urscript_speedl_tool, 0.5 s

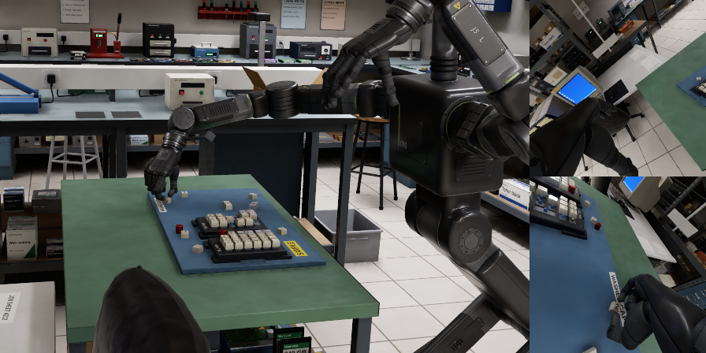R -244 570 1911, 1 100 0, -41 0 -91, 11, tips 18 28 107, 18 66 108, 7 44 74, -10 40 66, -21 39 59. L 167 177 1223, 0 100 0, 96 0 27, 96, tips 15 12 123, 21 -106 124, 4 -106 125, -13 -107 122, -28 -104 102. Base. Camera 589, 1 25 97, 100 -4 0

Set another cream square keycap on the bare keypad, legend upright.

speedl(in_tool([0.002, 0.001, 0.004, 0.00, 0.00, 0.00]), a=5) # right
rq_move(224) # right
set_thumb([0.000, 0.000, 0.000]) # right
set_index([0.000, 0.000, 0.000]) # right
set_middle([0.000, 0.000, 0.000]) # right
set_ring([0.000, 0.000, 0.000]) # right
set_little([0.000, 0.000, 0.000]) # right
speedl(in_tool([-0.001, 0.000, 0.000, 0.00, 0.00, 0.00]), a=5) # left
rq_move(0) # left
set_thumb([0.000, 0.000, 0.000]) # left
set_index([0.000, 0.000, 0.000]) # left
set_middle([0.000, 0.000, 0.000]) # left
set_ring([0.000, 0.000, 0.000]) # left
set_little([0.000, 0.000, 0.000]) # left
set_base([0.000, 0.000, 0.000])
